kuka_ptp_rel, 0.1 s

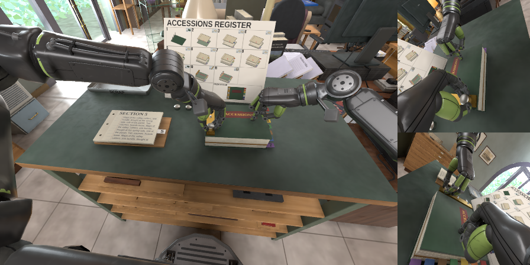R joints 65 50 -55 94 114 -62 -46, 497 -130 69, 7 35 -94, 19 92 35, 0, tips 21 44 80, 17 50 125, 6 44 75, -10 40 66, -20 34 61. L joints 115 34 -109 114 89 -44 31, 433 14 78, -1 0 -100, -59 80 0, 15, tips 15 -34 124, 24 -62 125, 6 -65 124, -10 -42 56, -22 -42 51. Torso joints 325. Base. Head 7 49. Camera 97 9 431, 65 8 -75, 12 -99 0

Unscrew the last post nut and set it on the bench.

L: PTP_REL {A1 -2.19, A2 -1.08, A3 3.22, A4 1.53, A5 -6.01, A6 -7.47, A7 12.11}
L: GRIP(0.1)
